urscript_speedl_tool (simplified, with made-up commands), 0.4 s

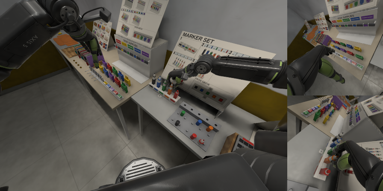R 177 413 440, -1 100 2, -65 -2 76, 12, tips 14 33 124, 24 61 125, 6 60 125, -11 43 56, -22 42 50. L -211 224 421, 0 100 0, 21 0 -98, 96, tips 15 12 123, 21 -106 124, 4 -106 125, -13 -107 122, -28 -104 102. Base. Camera 525, 0 75 66, 100 0 0

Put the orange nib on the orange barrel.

right: speedl(in_tool([0.002, 0.000, 0.001, 0.01, -0.02, 1.40]), a=5)
right: rq_move(253)
right: set_thumb([0.000, 0.000, 0.000])
right: set_index([0.000, 0.000, 0.000])
right: set_middle([0.000, 0.000, 0.000])
right: set_ring([0.000, 0.000, 0.000])
right: set_little([0.000, 0.000, 0.000])
left: speedl(in_tool([0.000, -0.001, 0.000, 0.00, 0.00, 0.00]), a=5)
left: rq_move(0)
left: set_thumb([0.000, 0.000, 0.000])
left: set_index([0.000, 0.000, 0.000])
left: set_middle([0.000, 0.000, 0.000])
left: set_ring([0.000, 0.000, 0.000])
left: set_little([0.000, 0.000, 0.000])
set_base([0.000, 0.000, 0.000])
